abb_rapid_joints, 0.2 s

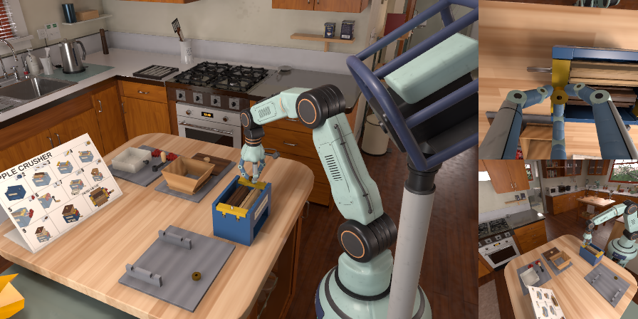R joints 46 23 95 4 59 -96, 353 -364 1075, 0 -1 -100, 67 75 -1, 23, tips 0 -17 147, 17 10 146, -18 11 146. Torso joints 307. Base. Camera 194 823 1845, 15 -85 -50, -99 -17 -1
MoveAbsJ [46.0,22.6,94.8,4.2,58.6,-96.3], vmax, fine, tool0;
g_MoveTo 22.6;
Set_thumb [0.0,-17.4,146.6];
Set_index [17.2,10.0,146.3];
Set_middle [-17.6,10.6,146.1];
Set_torso [306.6];
Set_base [0.0,0.0,0.0];

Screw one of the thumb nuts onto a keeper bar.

MoveAbsJ [46.0,22.3,95.2,4.2,58.1,-70.7], vmax, fine, tool0;
g_MoveTo 8.1;
Set_thumb [-1.0,-5.5,140.9];
Set_index [1.0,3.0,138.4];
Set_middle [-0.4,-0.3,136.2];
Set_base [-0.1,0.0,0.0];
